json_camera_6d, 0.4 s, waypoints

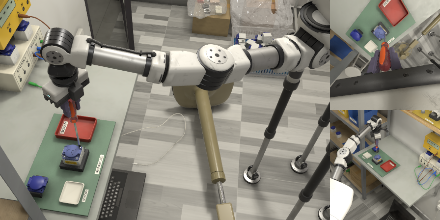R -250 -3 1026, -5 61 79, 61 -60 51, 22. Base. Camera 1066, 0 -61 -79
{"arm": {"position": [-0.250, -0.003, 1.026], "rotation": [-0.789, -0.510, 0.344, 0.612, -0.602, 0.512], "gripper": 0.022}, "base": [0.000, 0.000, 0.000]}

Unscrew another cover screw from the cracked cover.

{"arm": {"position": [-0.252, -0.006, 1.023], "rotation": [-0.719, -0.572, 0.394, 0.692, -0.546, 0.472], "gripper": 0.000}, "base": [0.000, 0.000, 0.000]}
